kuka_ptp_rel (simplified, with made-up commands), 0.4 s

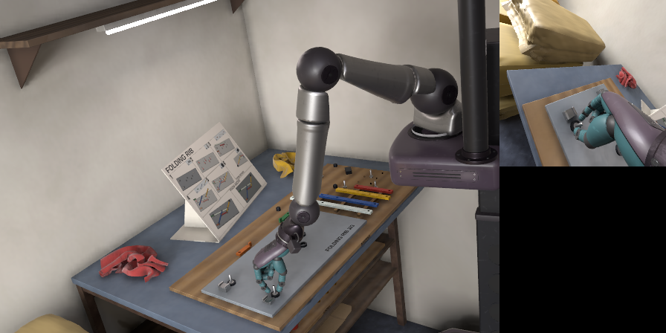R joints -55 66 -6 102 33 -23 -3, 415 361 807, -1 0 -100, 92 39 -1, 6, tips 15 31 124, 15 62 126, 6 43 74, -10 40 66, -21 39 59. Torso joints 797. Base. Camera -252 1378 1661, 50 -77 -38, -86 -47 -18

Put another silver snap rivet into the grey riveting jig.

PTP_REL {A1 6.61, A2 -5.17, A3 1.67, A4 8.88, A5 -5.55, A6 -4.05, A7 2.46}
GRIP(6.5)
